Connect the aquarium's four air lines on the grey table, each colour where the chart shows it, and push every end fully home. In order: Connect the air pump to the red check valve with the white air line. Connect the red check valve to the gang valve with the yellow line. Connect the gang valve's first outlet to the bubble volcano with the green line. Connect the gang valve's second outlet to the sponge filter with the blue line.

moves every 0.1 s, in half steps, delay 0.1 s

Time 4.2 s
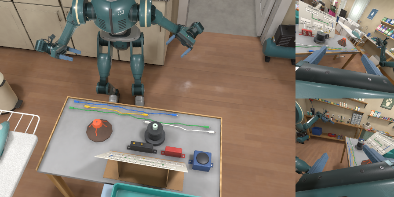C553 R393777541596515476484458411110e341824604 L535777553430516430429476566110e552819643

hold
R500496500 L500496500
R500486500e500486500 L500486500e500486500
R500474500e502472501 L500472500e500472500
R500460500e500460500 L500460500e500460500
R500450500e497454496 L500452500e504454497
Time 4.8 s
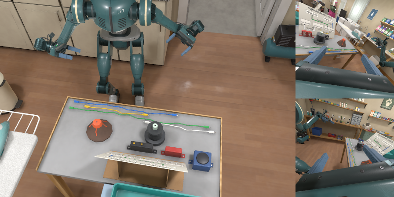C553 R393773541596515476484458411110e341821604 L535773553430516430429476566110e552816643

R500446500e497452494 L500446500e506452497
R500454500e499456497 L500452500e504456497
R500458500e500458500 L500458500e500458500
R500458500e500458500 L500460500e497458501
R500458500e500458500 L500458500e500458500
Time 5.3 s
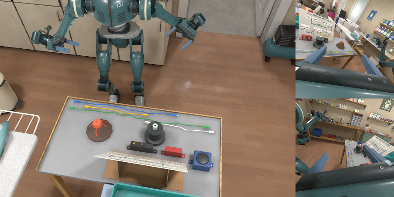C553 R393760541596515476484458411110e340810603 L535760553430516430429476566110e553804642

R500458500e500458500 L500458500e500460500
R500460500e500460500 L500460500e500460500
R500462500e502460501 L500462500e499460502
R500462500e501460503 L500460500e497460501
R500458500e500456500 L500458500e498458499
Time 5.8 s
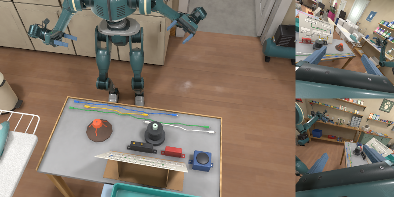C553 R393749541596515476484458411110e340799603 L535749553430516430429476566110e553793642

R500458500e500456500 L500458500e500458500
R500464500e503460504 L500464500e496460503
R500476500e503470508 L500476500e493470505
hold
hold
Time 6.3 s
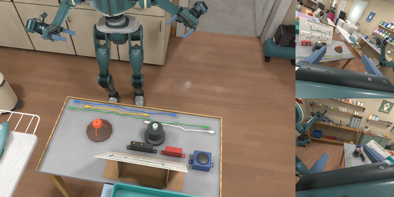C553 R393740541596515476484458411110e341788604 L535741553430516430429476566110e552783643

hold
hold
hold
hold
B502502500
B505506500
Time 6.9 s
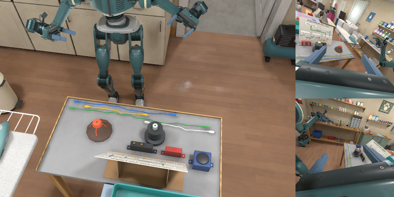C553 R393740541596515476484458411110e341788604 L535741553430516430429476566110e552783643

B510510500
B513514500
B517518501
B520521501
B523524500
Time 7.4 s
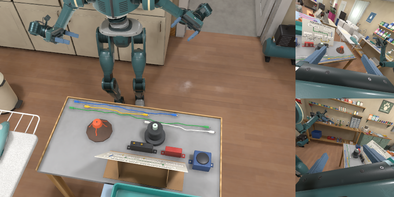C553 R399740534596515476484458411110e346788598 L541741546430516430429476566110e557783637

B526527500
B529530501
B531533501
B533535501
B535537500
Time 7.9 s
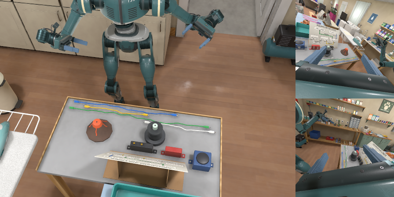C553 R414740518596515476484458411110e360788583 L556741531430516430428476566110e571783623

B536538501
B537539501
B537539501
B538540500
B538540501
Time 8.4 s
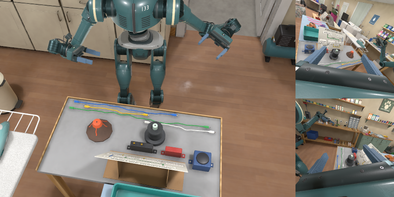C553 R434740497596515477485458411110e379788562 L575741511431516430428476565110e590783603

B537539501
B536538501
B535537500
B533535501
B531533501
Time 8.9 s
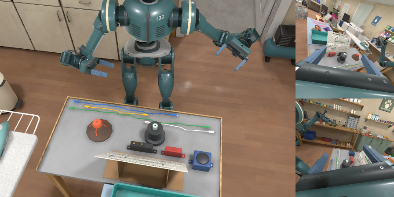C553 R453740477596515477485458411110e399788542 L595741490431516430428476565110e610783582

B529531501
B527528500
B524525500
B520521500
B517518501
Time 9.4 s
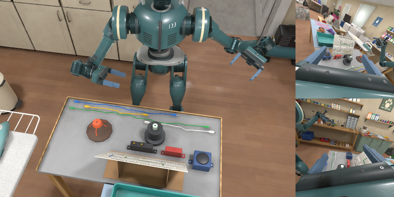C553 R468741462596515477485458410110e414788526 L609741475431516430428476565110e624783567

B513514501
B510511500
B506507500
hold
hold
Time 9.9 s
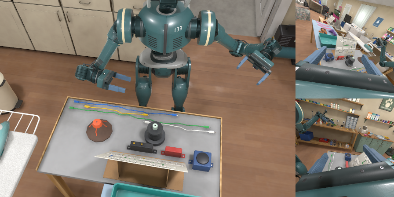C553 R474740456596515477485458410110e420788519 L615741470431516429428476565110e631783560

hold
hold
hold
R511508488506506501460 L497512485504492500460
R520516474512514504460 L492526469511484501460
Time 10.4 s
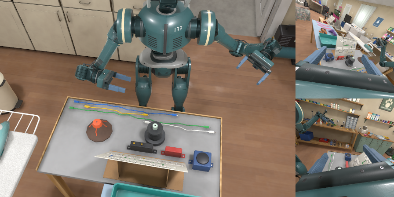C553 R474741456596515477485458410109e420788519 L615741470431516429428476565109e631783560

R528524463518522505460 L488540453516476504460
R532530456520528506460 L489548447521472504460
R533534454521530507463 L489554447521470504460
R530534455521530507500 L490556450521468502460
R528536458522528505500 L491556452521468502460
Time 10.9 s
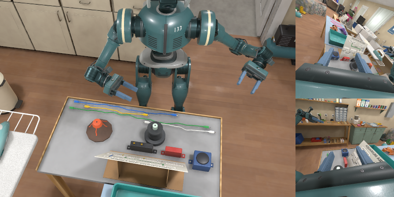C553 R482748445588525460467472410064e421788518 L612753457448527419416465542064e632782563

R527538462522528505500e515504488 L492556455521468502463
R524538463523530508500 L492558460521468504500
R522538466523530508500 L492558464521468504500
R520540470521530507500 L492558469521468504500
R520540474522528505500 L491558473521468502500
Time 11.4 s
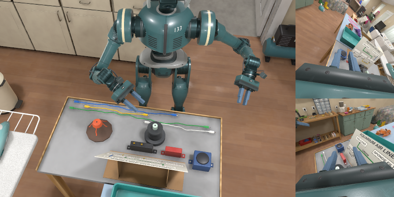C553 R488758436574539445445488417050e424789515 L610768446472542414410457509022e635778561

R518542478522528505500 L491558478523468503500
R517542480523530508500 L492558480523468503500
R515542483523530508500 L490560484522468505500
R514540487521528507500 L488560489521468504500e486520457
R514542491521528507500 L486558493521468502500e482522457
